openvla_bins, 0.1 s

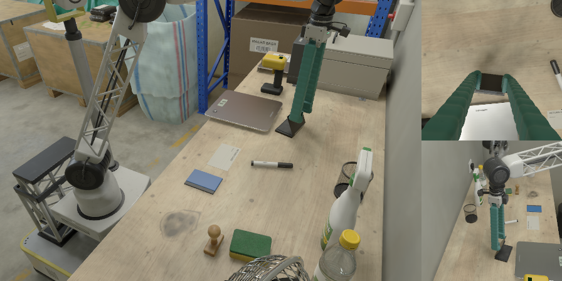R 330 -108 1072, 0 79 61, -62 48 -62, 58. Camera 665, 0 -79 -61

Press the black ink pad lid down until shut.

123 130 134 128 128 128 77
